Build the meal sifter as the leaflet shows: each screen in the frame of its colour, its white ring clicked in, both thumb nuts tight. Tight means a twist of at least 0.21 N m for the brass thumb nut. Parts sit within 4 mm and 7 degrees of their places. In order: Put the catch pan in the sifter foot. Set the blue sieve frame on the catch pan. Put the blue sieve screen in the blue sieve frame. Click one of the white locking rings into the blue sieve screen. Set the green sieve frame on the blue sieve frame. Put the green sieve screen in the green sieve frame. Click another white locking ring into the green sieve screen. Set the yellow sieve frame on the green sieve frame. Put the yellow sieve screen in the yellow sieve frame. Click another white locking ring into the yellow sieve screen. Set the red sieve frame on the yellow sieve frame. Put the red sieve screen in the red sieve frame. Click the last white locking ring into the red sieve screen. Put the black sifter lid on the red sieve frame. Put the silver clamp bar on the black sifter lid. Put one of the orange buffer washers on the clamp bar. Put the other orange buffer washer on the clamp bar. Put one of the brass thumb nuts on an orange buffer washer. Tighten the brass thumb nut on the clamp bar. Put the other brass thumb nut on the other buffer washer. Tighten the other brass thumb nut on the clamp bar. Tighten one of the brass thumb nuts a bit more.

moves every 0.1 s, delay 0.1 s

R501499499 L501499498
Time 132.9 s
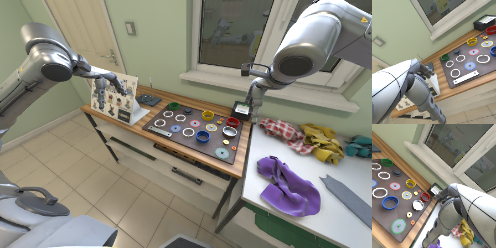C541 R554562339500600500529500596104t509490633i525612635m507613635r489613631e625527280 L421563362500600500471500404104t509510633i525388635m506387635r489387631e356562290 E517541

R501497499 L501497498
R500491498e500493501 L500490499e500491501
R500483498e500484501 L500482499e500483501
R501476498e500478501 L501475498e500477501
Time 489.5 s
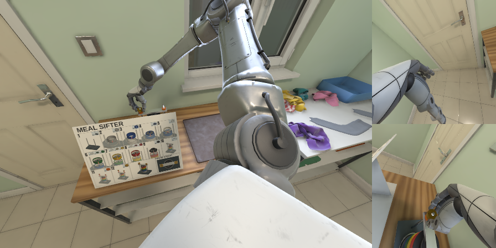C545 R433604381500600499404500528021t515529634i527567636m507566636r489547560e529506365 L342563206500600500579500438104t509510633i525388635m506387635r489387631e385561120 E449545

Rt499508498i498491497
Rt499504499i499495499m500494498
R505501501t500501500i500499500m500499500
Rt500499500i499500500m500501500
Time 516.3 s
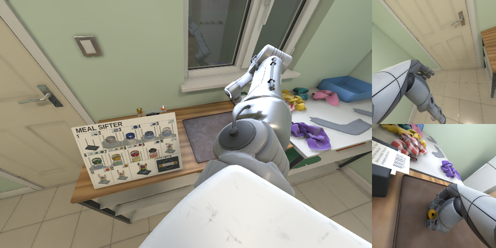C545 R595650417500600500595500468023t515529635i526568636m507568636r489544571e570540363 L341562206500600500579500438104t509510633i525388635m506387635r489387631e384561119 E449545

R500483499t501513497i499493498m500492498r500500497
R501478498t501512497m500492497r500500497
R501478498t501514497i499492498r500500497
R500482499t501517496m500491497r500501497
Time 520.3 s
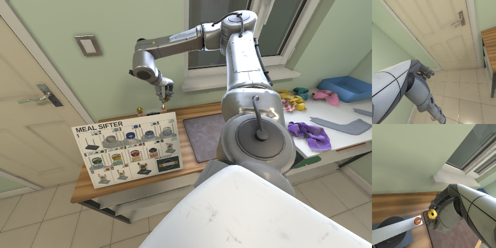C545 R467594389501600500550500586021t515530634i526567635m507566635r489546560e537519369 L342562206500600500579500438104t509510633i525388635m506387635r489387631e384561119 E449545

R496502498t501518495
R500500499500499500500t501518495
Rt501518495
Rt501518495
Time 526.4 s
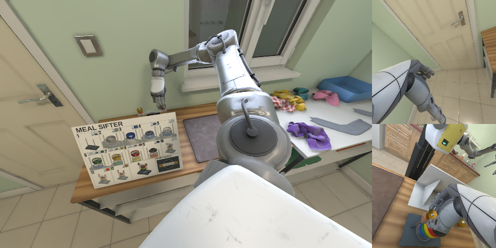C545 R463603388501600500483501402021t515529634i525567635m507566635r489546560e534531372 L342562205500600500579500438104t509510633i525388635m506387635r489387631e384561119 E449545

R502500499500556502500t500516496
R502500499500556502500t499516496
R502500499501556502500t499516496
R502500499500552501500t499515496
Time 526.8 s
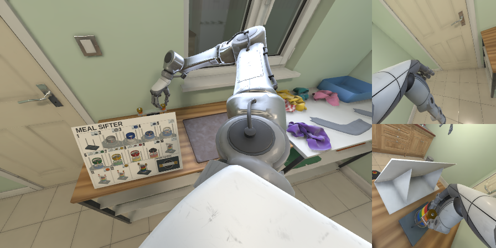C545 R463603388501600500417501445021t515529634i525567635m507566635r489546560e554528368 L342562205500600500579500438104t509510633i525388635m506387635r489387631e384561119 E449545

R502500498500544501500t499515496m500494498
R501500498501539501500t499515496
R501500498501530501500t499515496
R501500498500516501500t499515496
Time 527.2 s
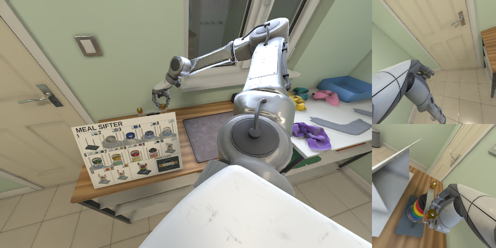C545 R463603388501600500400501509021t515530634i525567635m507566636r489546560e563522363 L341562206500600500579500438104t509510633i525388635m506387635r489387631e384561119 E449545

R501500498t499515496
Rt499515496
Rt499515496
Rt499508498i500496499m500496499
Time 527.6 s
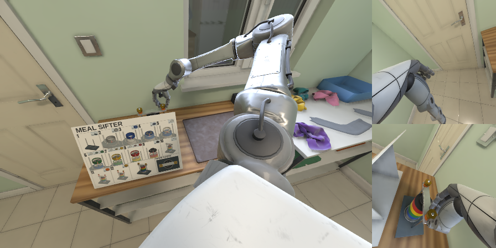C545 R463603388500600500403500523022t515529634i526568635m507567636r489546560e564521362 L341562206500600500579500438104t509510633i525388635m506387635r489387631e384561119 E449545

Rt500501500i500499500m500499500
Rt500499500i500501500m500501500
hold
Rt500499500i500501500m500501500
Ri500501500m500501500
Rt499496500i500505500m500505500
Rt499493500i500509500m500512499r500498505
Rt499494500m500512499
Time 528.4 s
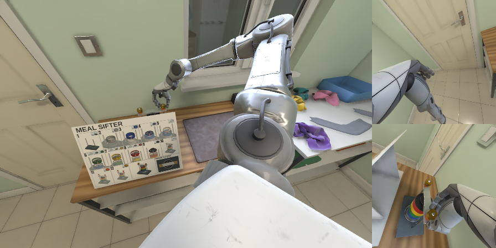C545 R463603388500600500403500523030t514526634i525572635m507571636r489546560e564521362 L342562206500600500579500438104t509510633i525388635m506387635r489387631e384561119 E449545

Rt500497500m500506500r500499507
Rt500501500r500499506
Rr500499506
R501499499500493500500t500501500m500499500
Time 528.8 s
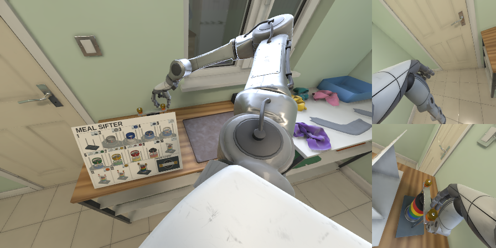C545 R463603388500600500403500523041t514522634i526578635m507580636r489544568e564521362 L341562206500600500579500438104t509510633i525388635m506387635r489387631e384561119 E449545

R501499499500478500500
R501500500500465500500
R501500500500456501500
R500500500500450501500
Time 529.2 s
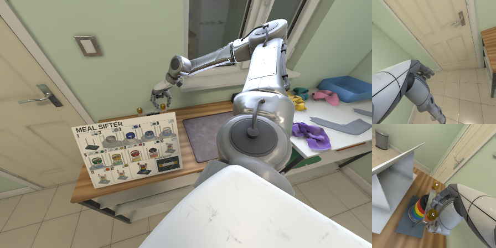C545 R463603388501600500401501487040t514523634i526578635m507579636r489543571e563524363 L341562206500600500579500438104t509510633i525388635m506387635r489387631e384561119 E449545

R500500500500447501500e463513516
R500500499500447500500
R500499499500446499500
R501499499500446499500
